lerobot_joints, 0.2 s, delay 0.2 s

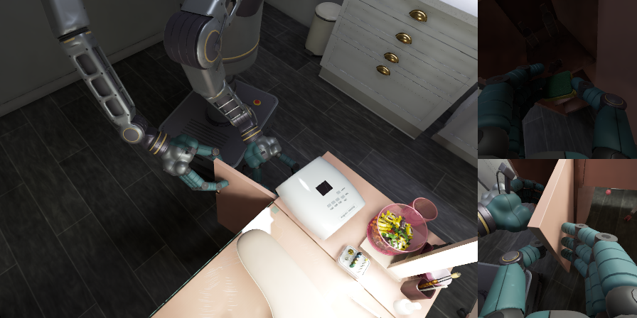R joints 3 98 11 73 44 33 -46, 541 319 640, -22 80 -56, 97 14 -18, 19, tips 0 -25 232, 37 21 234, 0 21 234, -37 21 234. L joints 7 104 -28 103 52 -70 96, 428 554 575, 34 81 -47, 75 -54 -38, 62, tips 0 49 233, 37 -42 235, 0 -42 235, -37 -47 235. Torso joints 172. Camera 930 566 1534, -47 -21 -85, -48 87 5
{"right_j1.pos": 2.6, "right_j2.pos": 97.7, "right_j3.pos": 11.0, "right_j4.pos": 73.4, "right_j5.pos": 44.5, "right_j6.pos": 32.8, "right_j7.pos": -45.9, "right_grip.pos": 9, "right_thumb_x.pos": 0.0, "right_thumb_y.pos": -25.4, "right_thumb_z.pos": 231.7, "right_index_x.pos": 36.8, "right_index_y.pos": 21.4, "right_index_z.pos": 234.4, "right_middle_x.pos": 0.0, "right_middle_y.pos": 21.4, "right_middle_z.pos": 234.4, "right_ring_x.pos": -36.8, "right_ring_y.pos": 21.4, "right_ring_z.pos": 234.4, "left_j1.pos": 7.4, "left_j2.pos": 103.5, "left_j3.pos": -28.2, "left_j4.pos": 103.1, "left_j5.pos": 52.3, "left_j6.pos": -70.3, "left_j7.pos": 95.5, "left_grip.pos": 31, "left_thumb_x.pos": 0.0, "left_thumb_y.pos": 48.6, "left_thumb_z.pos": 232.5, "left_index_x.pos": 36.8, "left_index_y.pos": -41.8, "left_index_z.pos": 234.7, "left_middle_x.pos": 0.0, "left_middle_y.pos": -41.8, "left_middle_z.pos": 234.7, "left_ring_x.pos": -36.8, "left_ring_y.pos": -47.3, "left_ring_z.pos": 235.2, "t1.pos": 172.3}

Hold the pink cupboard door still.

{"right_j1.pos": 2.7, "right_j2.pos": 97.9, "right_j3.pos": 11.3, "right_j4.pos": 73.4, "right_j5.pos": 44.6, "right_j6.pos": 32.4, "right_j7.pos": -46.1, "right_grip.pos": 0, "right_thumb_x.pos": 0.0, "right_thumb_y.pos": -15.4, "right_thumb_z.pos": 228.3, "right_index_x.pos": 36.9, "right_index_y.pos": 15.8, "right_index_z.pos": 232.7, "right_middle_x.pos": 0.0, "right_middle_y.pos": 15.9, "right_middle_z.pos": 232.7, "right_ring_x.pos": -36.9, "right_ring_y.pos": 16.0, "right_ring_z.pos": 232.7, "left_j1.pos": 8.0, "left_j2.pos": 103.3, "left_j3.pos": -28.8, "left_j4.pos": 102.5, "left_j5.pos": 51.6, "left_j6.pos": -69.5, "left_j7.pos": 95.4, "left_grip.pos": 30, "left_thumb_x.pos": 0.0, "left_thumb_y.pos": 46.6, "left_thumb_z.pos": 232.2, "left_index_x.pos": 36.9, "left_index_y.pos": -41.9, "left_index_z.pos": 234.6, "left_middle_x.pos": 0.0, "left_middle_y.pos": -41.9, "left_middle_z.pos": 234.6, "left_ring_x.pos": -36.9, "left_ring_y.pos": -42.6, "left_ring_z.pos": 234.3, "t1.pos": 172.3}
